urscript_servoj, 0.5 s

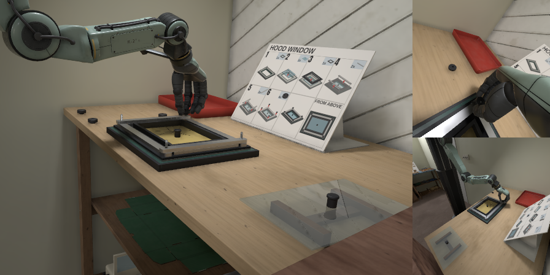R joints -7 26 76 17 -69 -29, 717 154 63, 0 0 -100, 82 57 0, 21, tips 20 35 149, 28 74 150, 5 75 149, -16 70 145. Torso joints 716. Base. Camera 216 -880 283, 47 84 -26, 88 -48 5
servoj([-0.1249, 0.4482, 1.3241, 0.3025, -1.2021, -0.5120])
rq_move(209)
set_thumb([0.020, 0.035, 0.149])
set_index([0.028, 0.074, 0.150])
set_middle([0.005, 0.075, 0.149])
set_ring([-0.016, 0.070, 0.145])
set_torso([0.716])
set_base([0.000, 0.000, 0.0000])

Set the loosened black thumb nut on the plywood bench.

servoj([-0.1195, 0.4929, 1.3546, 0.3823, -1.3179, -0.6377])
rq_move(242)
set_thumb([0.021, 0.043, 0.147])
set_index([0.027, 0.070, 0.149])
set_middle([0.005, 0.073, 0.149])
set_ring([-0.016, 0.071, 0.145])
set_base([0.000, 0.000, -0.0003])
